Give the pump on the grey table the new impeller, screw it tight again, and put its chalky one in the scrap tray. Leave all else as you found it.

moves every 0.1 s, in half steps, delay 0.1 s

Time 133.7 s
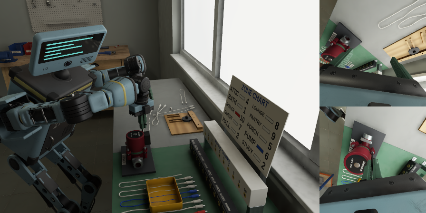C524 R473647523500600501565499576004e419595466 L472637573524594476570500571110e456613658

R501504504498384501500e503508505
R499504504499384502500
R499504502499390502500
R498494501498432501500
R498480501500476500500
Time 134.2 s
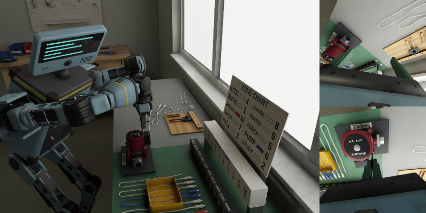C524 R473647524500600500463500593004e420598468 L472637573524594476570500571110e456613658

R501452504
R507426511
R510404514
R504398507
R481428468500504500500
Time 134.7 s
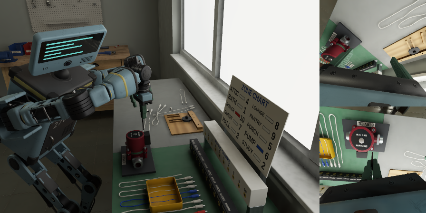C524 R474632526500600500453500588004e420591473 L472637573524594476570500571110e456613658

R458470426500508500500e467480424
R447498400500510500500e455496394
R442512398501510502500e451508393
R440518400501508502500e446514398
R441520402501508502500 L499502496501498502500
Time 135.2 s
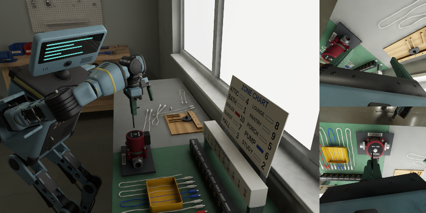C524 R464623507501600500459500591004e410586454 L472637573524594476570500571110e456613658

R440518400499508502500 L495504466500486508500
R442516398499508502500 L493508434500472515500
R442518398500510500500e419520422 L490512409503462518500
R442518399500510500500e415520429 L487512398504458522500
R444516405500508500500e421522442 L485510396504456522500
